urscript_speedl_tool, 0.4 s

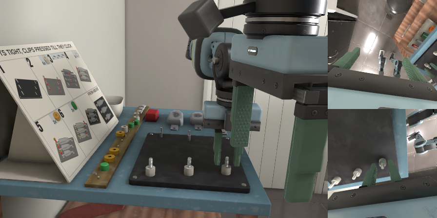R 142 258 576, 0 100 0, 100 0 -9, 30. L 106 121 277, 0 100 0, -16 0 99, 110. Base. Camera 303, 1 25 97, 100 -3 0

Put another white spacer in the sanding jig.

speedl(in_tool([0.104, -0.121, -0.072, 0.00, 0.00, 0.00]), a=5) # right
rq_move(186) # right
speedl(in_tool([0.000, 0.000, 0.000, 0.00, 0.00, 0.00]), a=5) # left
rq_move(0) # left
set_base([0.000, 0.000, 0.000])
